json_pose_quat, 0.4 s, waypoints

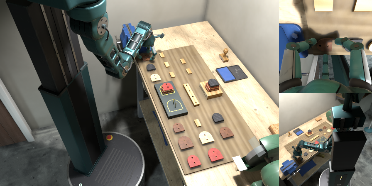R 100 456 891, 0 0 -100, 18 -98 0, 59, tips 0 -38 153, 33 19 152, -33 19 152. Base. Camera 550 -613 1870, -28 60 -75, 91 41 -1
{"arm": {"position": [0.100, 0.456, 0.891], "rotation": [0.000, 0.996, 0.088, 0.001], "gripper": 0.059, "thumb": [0.000, -0.038, 0.153], "index": [0.033, 0.019, 0.152], "middle": [-0.033, 0.019, 0.152]}, "base": [0.000, 0.000, 0.000]}

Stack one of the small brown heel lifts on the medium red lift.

{"arm": {"position": [0.100, 0.456, 0.877], "gripper": 0.045, "thumb": [0.000, -0.029, 0.153], "index": [0.026, 0.016, 0.152], "middle": [-0.027, 0.016, 0.152]}}
